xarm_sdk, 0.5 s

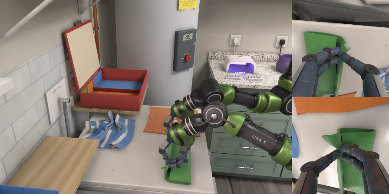R 555 -82 59, 26 0 -97, -97 0 -26, 0, tips 0 -8 142, 12 9 144, -12 9 145. L 561 90 59, 26 0 -97, 97 0 26, 0, tips 0 8 143, 12 -8 145, -12 -8 145. Base. Camera 561 791 628, 11 -90 -42, -99 -13 1
right.set_servo_cartesian([555.4, -82.3, 59.0, -165.1, -0.2, -89.9])
right.set_gripper_position(0)
right.move_thumb(0.0, -7.7, 142.1)
right.move_index(11.5, 8.6, 144.4)
right.move_middle(-11.5, 8.6, 144.9)
left.set_servo_cartesian([560.6, 89.5, 59.4, 165.0, 0.0, 89.7])
left.set_gripper_position(0)
left.move_thumb(0.0, 7.7, 143.0)
left.move_index(11.5, -8.0, 144.6)
left.move_middle(-11.5, -8.4, 144.7)
base.move(0.0, 0.0, 0.0)

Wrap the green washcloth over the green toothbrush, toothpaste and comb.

right.set_servo_cartesian([538.5, -82.4, 56.1, -160.1, -0.3, -90.0])
right.move_thumb(0.0, 0.8, 138.3)
right.move_index(11.5, 1.9, 141.6)
right.move_middle(-11.5, 1.8, 142.4)
left.set_servo_cartesian([543.6, 89.6, 56.8, 160.1, -0.1, 89.8])
left.move_thumb(0.0, -2.7, 138.2)
left.move_index(11.5, -0.3, 141.7)
left.move_middle(-11.5, 0.1, 141.6)
base.move(0.0, -0.1, 0.0)
